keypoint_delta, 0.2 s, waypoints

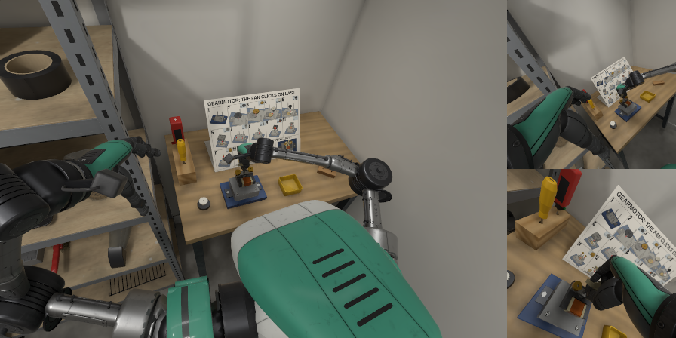R 37 715 586, 0 100 1, -35 -1 94, 0, tips 16 43 120, 18 48 120, 7 45 63, -10 41 57, -22 41 52. L -158 392 275, 33 92 22, 4 22 -98, 96, tips 15 12 123, 21 -106 124, 4 -106 125, -12 -107 122, -28 -104 102. Base. Camera 850, 8 77 63, 99 -11 0

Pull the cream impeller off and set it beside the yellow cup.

R500493501501500500501500500t501504499i500498500m500500500r500500499l500500500 L500500500 B500500500
